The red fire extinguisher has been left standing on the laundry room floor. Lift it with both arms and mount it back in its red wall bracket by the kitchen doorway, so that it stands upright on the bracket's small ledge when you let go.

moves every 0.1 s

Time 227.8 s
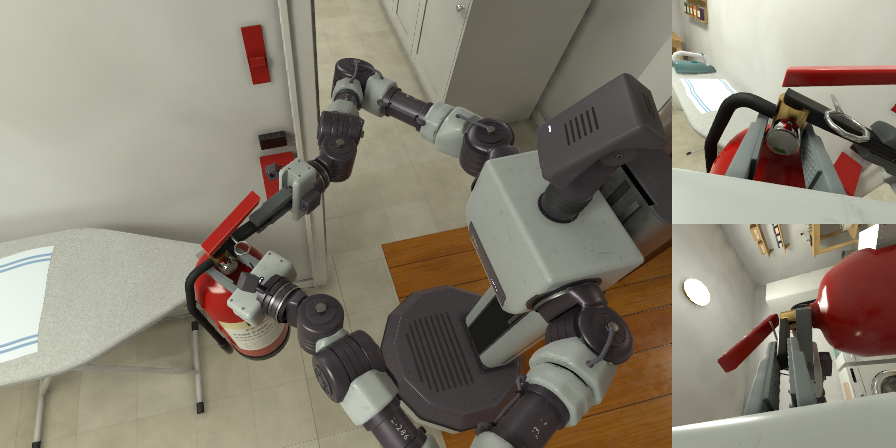C559 R459652341436487424490599491011e510676458 L442660335418511556556496583037e539658242

R508431517497511506500 L505432521499511505500e494469517
R512431520498512506500 L509432524499512505500e494471519
R516434522498512506500 L514434526499512505500e495472520
R522436524498513506500 L519436529500513505500e496473521
R527439526498513507500 L524439531500513506500e496476521
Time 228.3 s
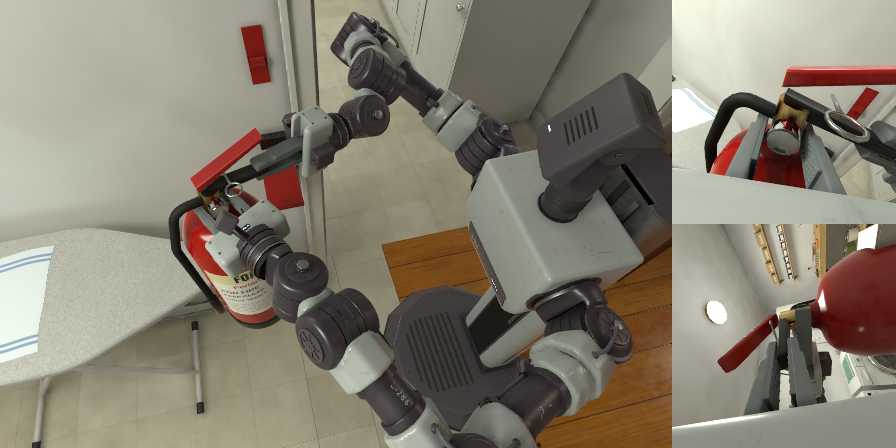C559 R463624352420488441490599493011e512646456 L446632350434512574574496567037e536643252

R532443529498513507500 L530443534500513506500e496480521
R536447530499513507500e533446496 L534447534500513505500e497481521
R539453532499513507500e546445499 L538453536500513505500e498482520
R541458534499513508500e555452505 L540458537501513505500e497485520
R534468540499512508500e551472514 L533468541501512506500e493489525
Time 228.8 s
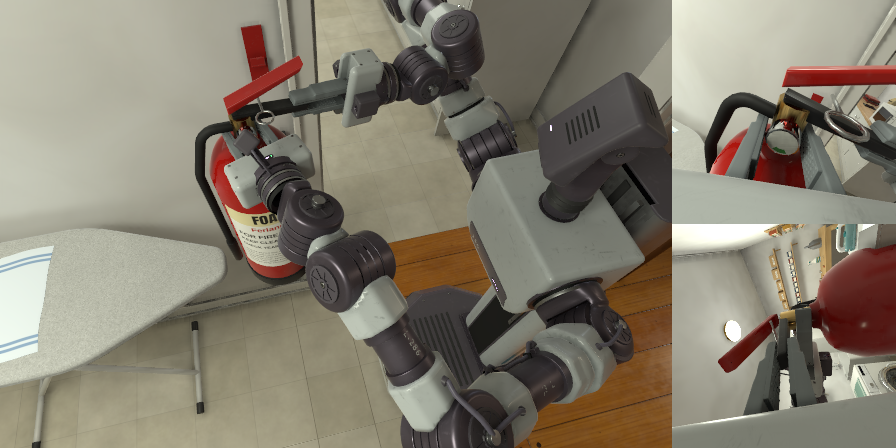C559 R479606369409487460488599496012e535615454 L461614371451511587587496549037e535632263

R522477545499511507500e540494522 L522477546501511505500e489494532
R508486548500508506500e522517531 L507486547500508505500e486498538
R498491549500506506500e508533536 L498490546501505505500e486500539
R495493545 L494492541e489500538
R498493541 L496491536500501506500e493499537
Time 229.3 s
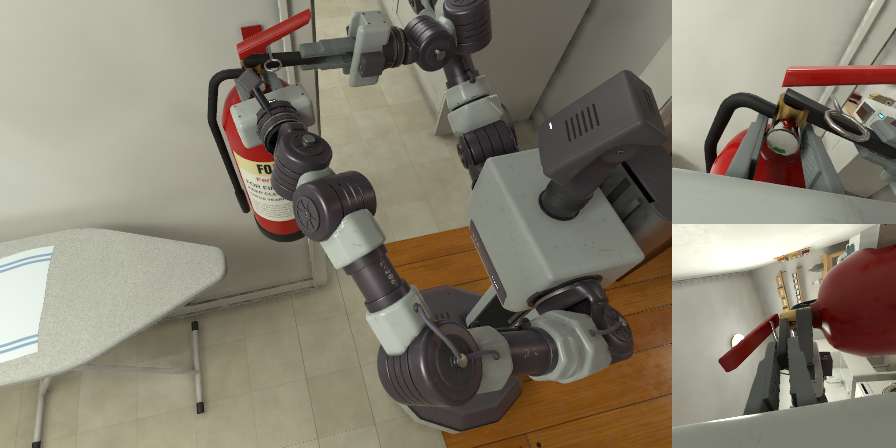C559 R479605392406487468487599498012e548621469 L461614396460510591591495540037e529630281

R501491535 L500490530e496497535
R504489531 L503489525e498497533
R504489526 L504489520500500504500e499499529
R503490522e497537516 L502490516e499500526
R502490515 L501490510e500501519
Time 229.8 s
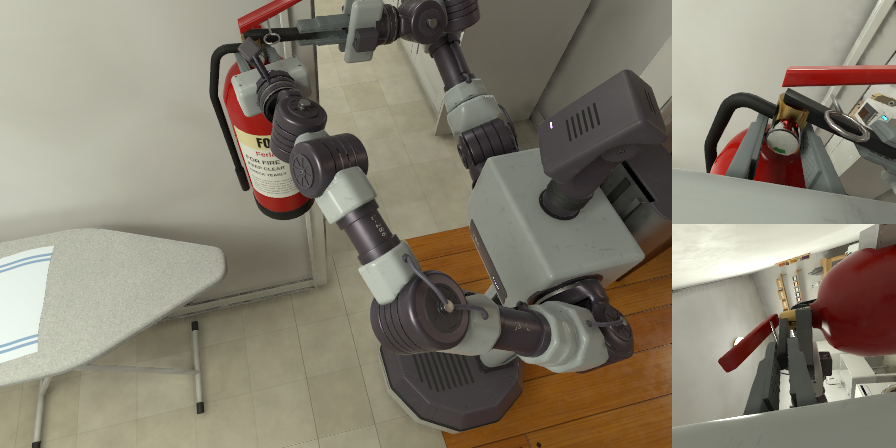C559 R478606407406487468488599497012e549639480 L460614411460511591591495540037e527629296

R501490509 L501489503e500500513
L502489496e501501506
R505488498 Le501499504
L506487491
hold
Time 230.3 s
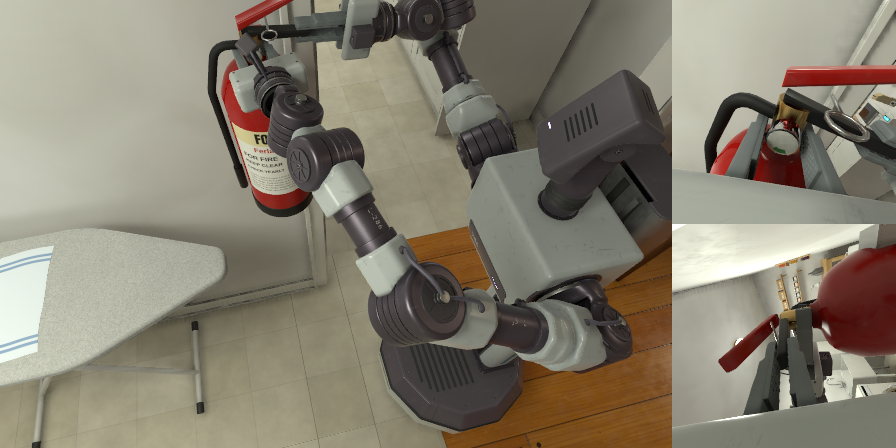C559 R477606408406487468488599497012e549642481 L459614412460512591591496541037e526629299

hold
R505490503 L504489497
R504491506 L503490500
R504491509 L503490503
R504490511 L503489505
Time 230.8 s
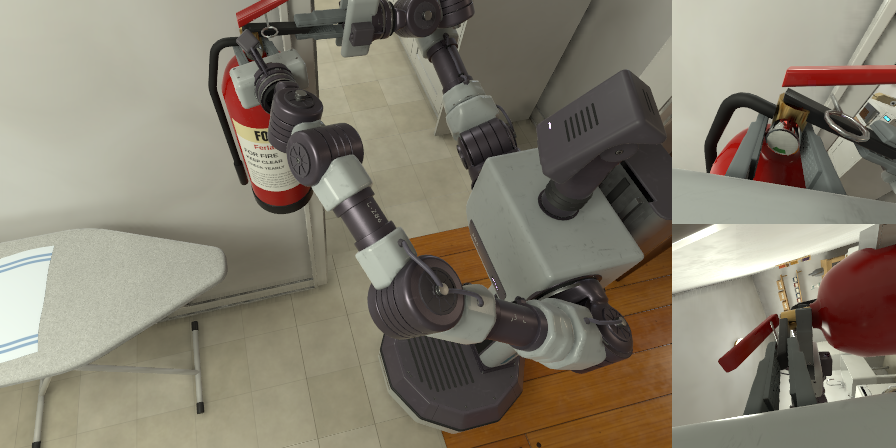C559 R476607412406487468487599497012e550645483 L459615415460511591591496541037e526629301

R504490512 L504489507
R505490513499501507500 L504489508501500506500
R504491513 L503490507
R503491512 L502490506
R502490509 L502489504
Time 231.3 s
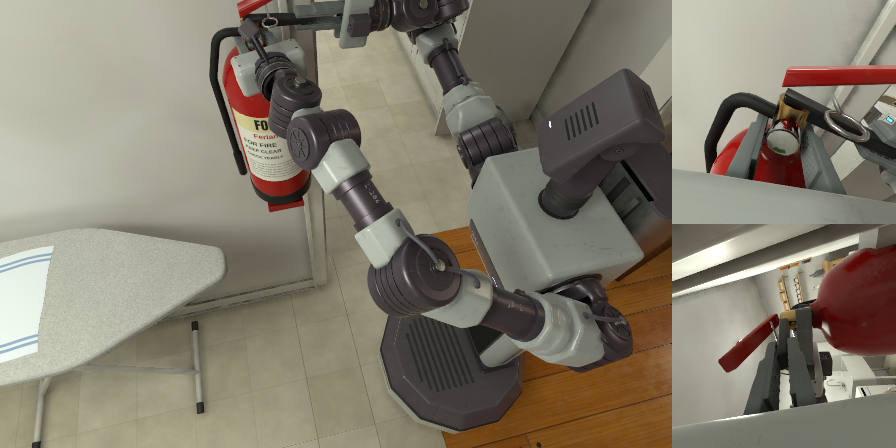C559 R475608419406486468487599497011e552652486 L458616423460511591591496541037e526629309

R503489506 L503488501
R504488503 L504487498
R505488501 L504487496
R504489501 L504488497501501505500
R504489501
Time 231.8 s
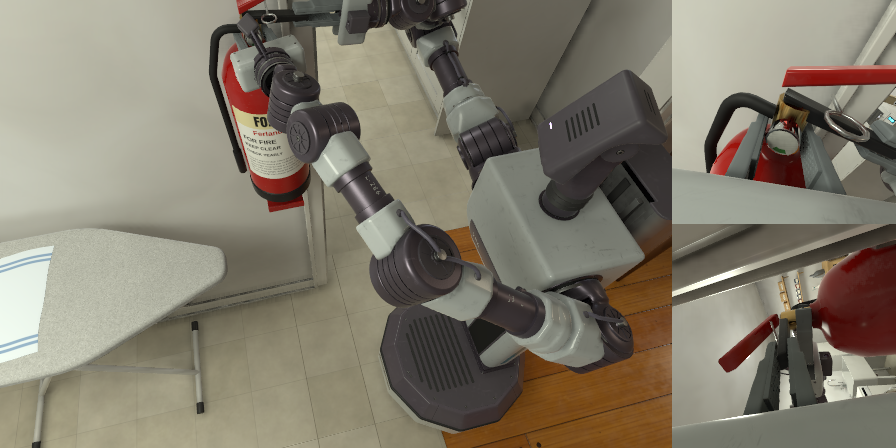C559 R475608421406486468487599496011e553655487 L457616425460512591591497541037e527629313

R504489501
hold
hold
hold
R505492500 L504491495
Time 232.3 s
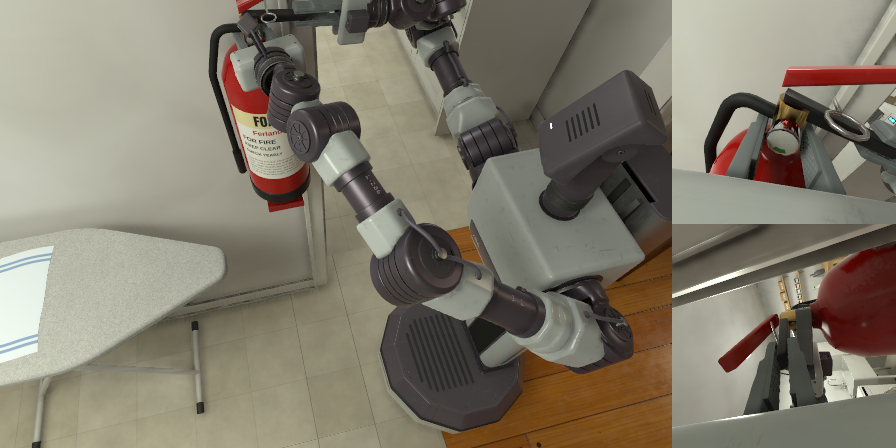C559 R475608421406486468487599496011e553656487 L457616425459512591591497541037e527629313

R505494499 L505493494
R505496499501502506500 L505495494
R505497499 L505497495
R505497499 L505497495
R506498500 L505498495
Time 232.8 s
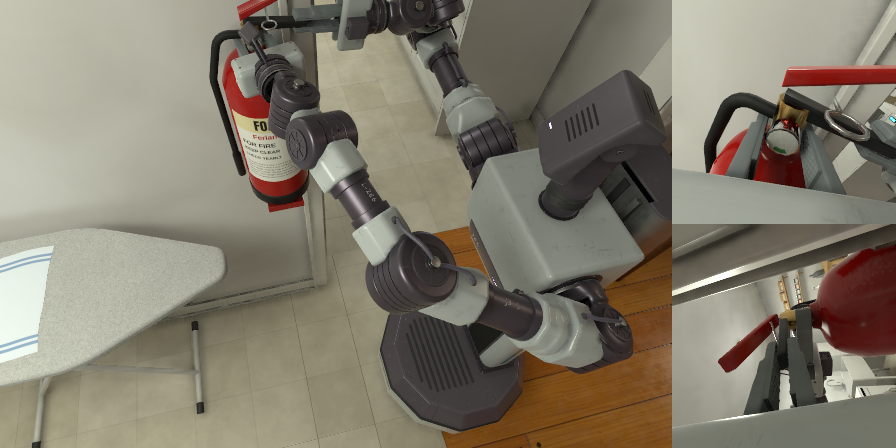C559 R475611421406486468487599496011e553657487 L457619425459511591591497541037e526631311

R506497500 L506497495
R506497500 L506496495
R505496500 L505495495
R504496500 L504496495
hold
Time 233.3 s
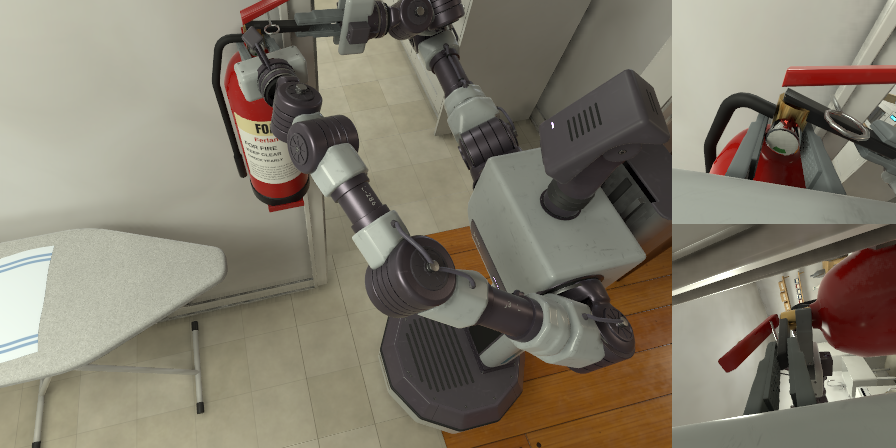C559 R475613421406485468486599496011e554660488 L458621425459510591591498541037e525632310

R502496500
hold
L502496496
hold
R503497501500501504500 L503497497500501503500
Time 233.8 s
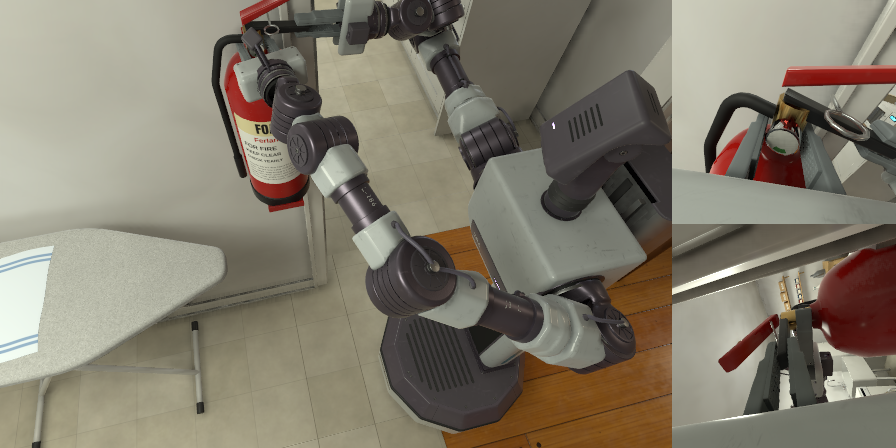C559 R475613421406485468486599496012e554660488 L458621424459510591591498541037e525633311

R502499500500501502500 L502500497500500502500
R502501499501501501500 L501502497500500501500
R501502498501501500500 L501504497
R501505499500501500519 L500511499500500500511
hold
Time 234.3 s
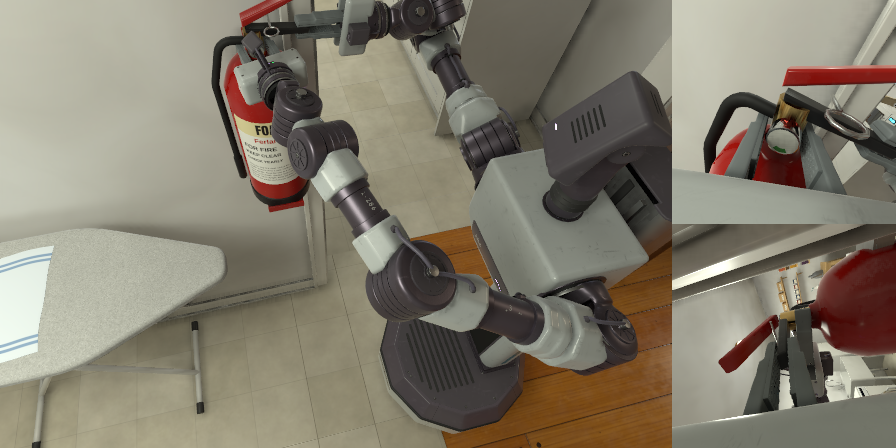C559 R476613420406486469487599496014e554659488 L457621423459508591591496542039e524634310

hold
hold
hold
hold
R504499498 L503501496
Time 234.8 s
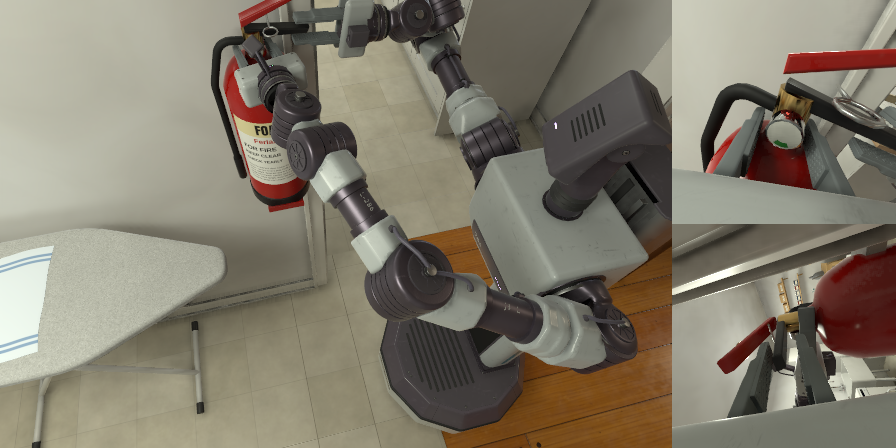C559 R475614421406486469487599496030e554660488 L457623424459510591591497541048e524635310

R509500501 L505499492
R516501503501499500500 L508498486
R522501504501498500500 L511497479e501495478
R529501505500495500500 L514496472e502495470
R534502506500491500500 L516496466
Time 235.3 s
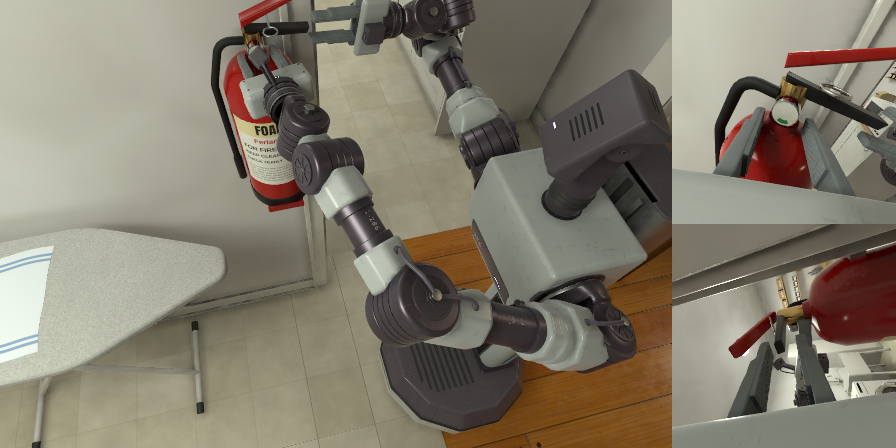C559 R484616424407486465487599496030e557665489 L461623416459510591591498541048e524633300

R541503509500487500518 L519494461500500500518
R548505513500483500500e532546505 L520494455
R546506513500483500535e531543503 L519495458499500500534
R536504510501487500500e525529501 L515495467
R523501504501492501500 L510496480
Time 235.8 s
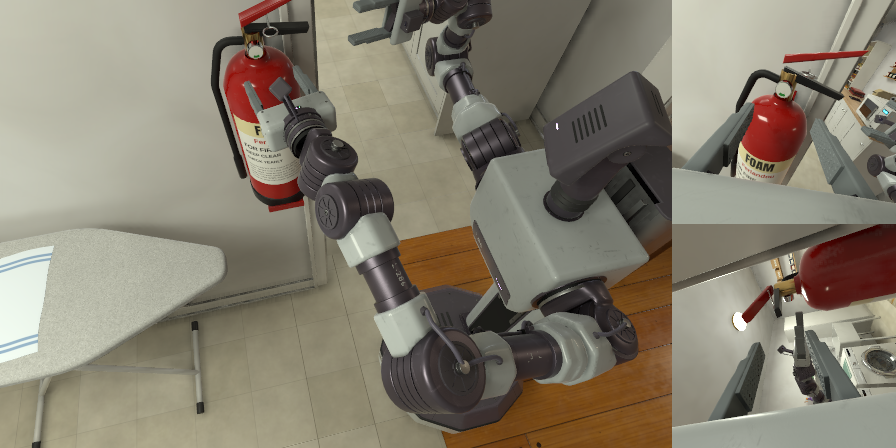C559 R504618430418486444488599493058e569683491 L470621397459510590591498542080e528632280

R509500501500496500500 L504498490
hold
hold
hold
R503498499
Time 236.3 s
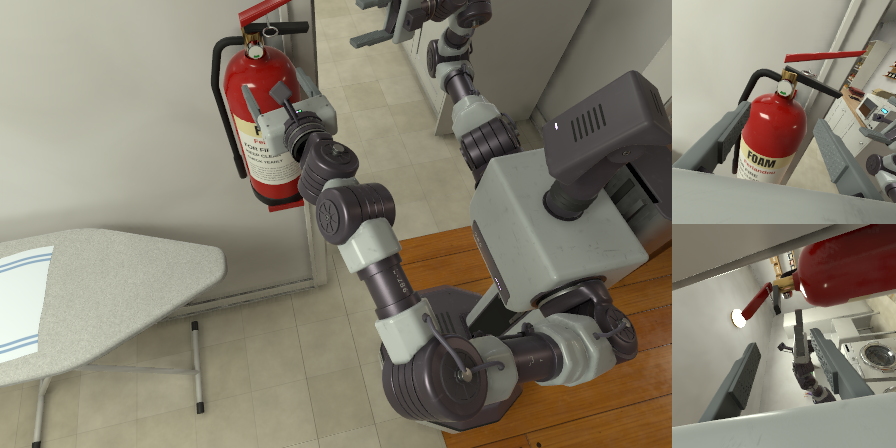C559 R505619430420486442488599493066e571685491 L470621396459511591591498541085e528632277

hold
L502498498
L503498498
hold
L503498499
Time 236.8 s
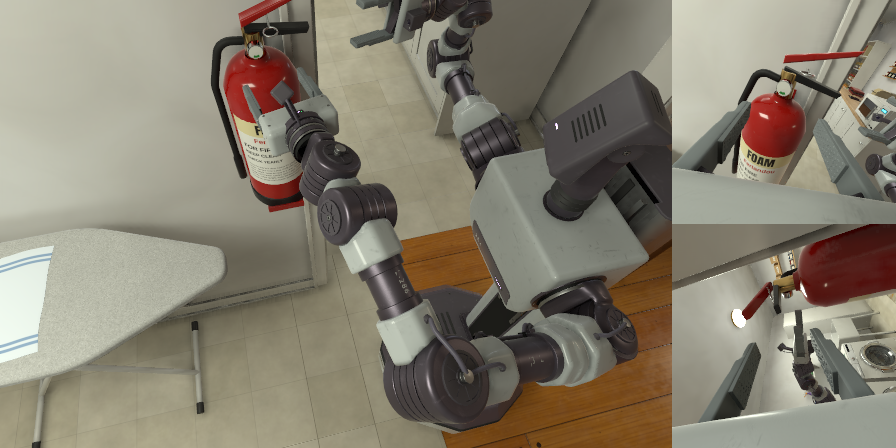C559 R505619430420486442488599493066e571685491 L470620396459510591591498542085e528632277

hold
hold
hold
hold
hold
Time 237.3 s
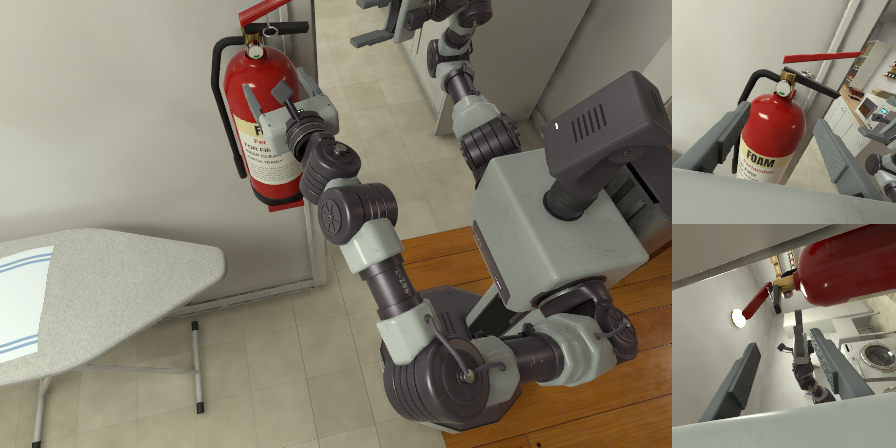C559 R505619430420486442488599493066e571685491 L471620396459510591591498542085e529632277

hold
hold
hold
hold
hold
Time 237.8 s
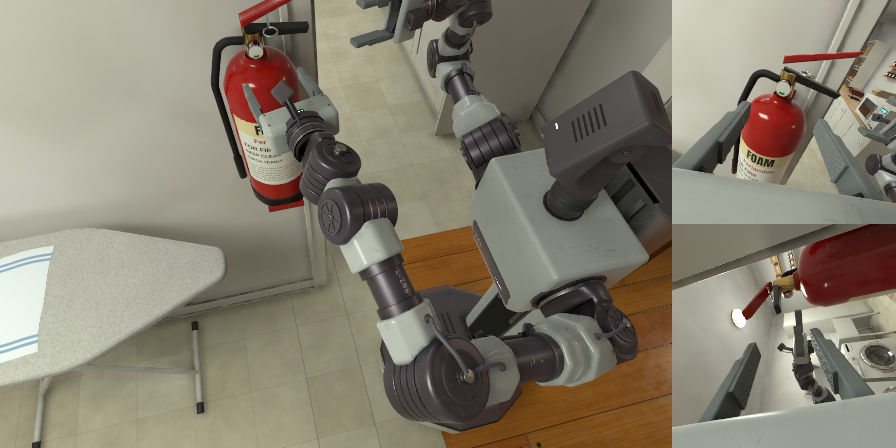C559 R505619430420486442488599493066e571685491 L471620396459510591591498542085e528632277

hold
hold
hold
hold
hold
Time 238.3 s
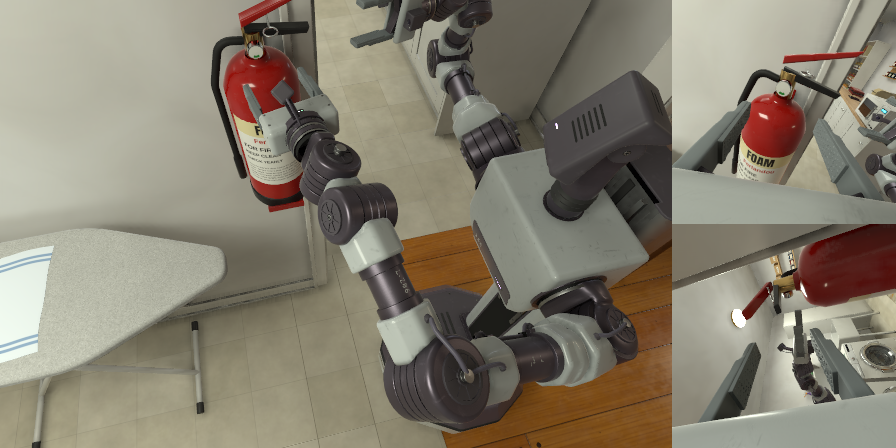C559 R505619430420486442488599493066e571685491 L471620396459510591591498542085e529632277

done
